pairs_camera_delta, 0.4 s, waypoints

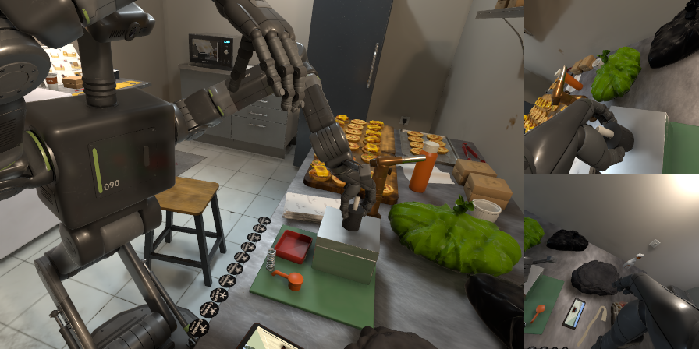R 2 -122 461, -7 88 46, 78 33 -52, 96, tips 15 -12 123, 21 106 124, 4 106 125, -13 107 122, -28 104 102. L 236 95 800, -6 89 46, -91 14 -40, 37, tips 16 -20 124, 24 -72 125, 6 -72 125, -10 -42 56, -22 -42 51. Base. Camera 606, 7 -88 -46

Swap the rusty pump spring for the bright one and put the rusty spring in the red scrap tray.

R: position x=+0 y=+0 z=+1 rotation rx=+0.0 ry=+0.0 rz=-0.1 | L: position x=+0 y=-1 z=-1 rotation rx=+3.5 ry=-44.2 rz=-22.9 grip=-14 thumb thumb_x=+1 thumb_y=-22 thumb_z=-5 index index_x=-1 index_y=+11 index_z=-2 middle middle_x=+0 middle_y=+12 middle_z=-4 ring ring_x=+0 ring_y=-1 ring_z=+0 little little_x=+0 little_y=+0 little_z=+0 | base forward=+1 left=+0 turn_left=+0.0
